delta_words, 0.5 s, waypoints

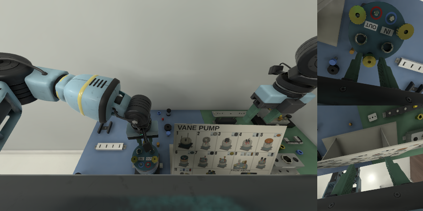R 330 302 232, 0 100 0, 100 0 -1, 60. L -57 461 227, 1 100 0, -100 1 -8, 33. Base. Head 0 46. Camera 623, 0 72 70, 100 0 0

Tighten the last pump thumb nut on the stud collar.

L right 0 cw 7 close 12 B500500500
